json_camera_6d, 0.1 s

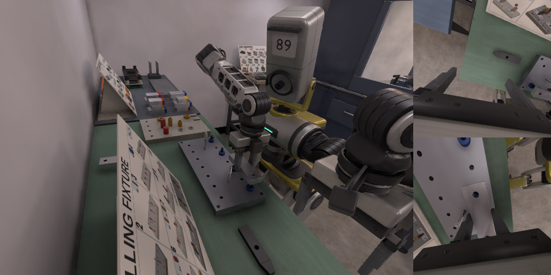R 120 90 641, -6 86 50, 92 -14 36, 40. L 205 160 337, -6 87 50, -47 -47 75, 110. Base. Camera 449, 6 -86 -50
{"right": {"position": [0.120, 0.090, 0.641], "rotation": [-0.381, -0.485, 0.787, 0.922, -0.145, 0.358], "gripper": 0.040}, "left": {"position": [0.205, 0.160, 0.337], "rotation": [-0.882, 0.187, -0.433, -0.468, -0.465, 0.751], "gripper": 0.110}, "base": [0.000, 0.000, 0.000]}

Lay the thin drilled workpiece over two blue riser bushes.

{"right": {"position": [0.119, 0.091, 0.641], "rotation": [-0.384, -0.485, 0.785, 0.921, -0.146, 0.361], "gripper": 0.024}, "left": {"position": [0.205, 0.160, 0.337], "rotation": [-0.882, 0.187, -0.433, -0.468, -0.465, 0.751], "gripper": 0.110}, "base": [0.000, 0.000, 0.000]}
